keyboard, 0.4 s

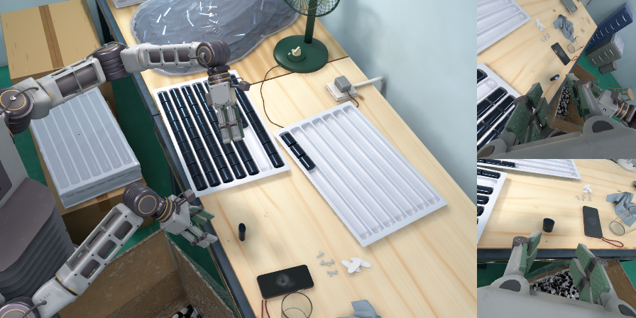R -74 1317 835, 68 73 9, 14 0 -99, 64. L -1 1170 1056, 24 71 -66, -17 -64 -75, 46. Camera 1432, 1 77 64, 100 -1 0

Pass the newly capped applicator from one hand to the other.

R> d41 f28 w34 L> d2 r15 w20 k4 e4 j3
